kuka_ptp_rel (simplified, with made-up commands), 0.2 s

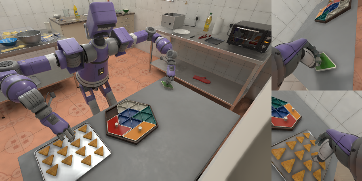R joints 96 98 -72 110 97 -51 -9, 435 -422 1007, 0 0 -100, 94 33 0, 49, tips 15 15 124, 24 80 125, 7 79 125, -10 40 66. L joints 83 97 -75 106 119 -44 -52, 394 406 924, 0 0 -100, -71 71 0, 12, tips 15 -32 124, 24 -59 126, 6 -59 125, -10 -41 58. Torso joints 434. Base. Camera 949 -449 1602, -58 53 -62, 66 75 2

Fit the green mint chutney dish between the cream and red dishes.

R: PTP_REL {A1 0.00, A2 0.03, A3 -0.02, A4 -0.02, A5 0.05, A6 0.02, A7 -0.06}
R: GRIP(49.7)
L: PTP_REL {A1 0.50, A2 0.64, A3 1.42, A4 1.60, A5 -1.07, A6 -1.12, A7 2.42}
L: GRIP(0.0)
L: SET_index({index_x 0.1, index_y 1.0, index_z 0.0})
L: SET_ring({ring_x 0.0, ring_y -0.3, ring_z -0.9})
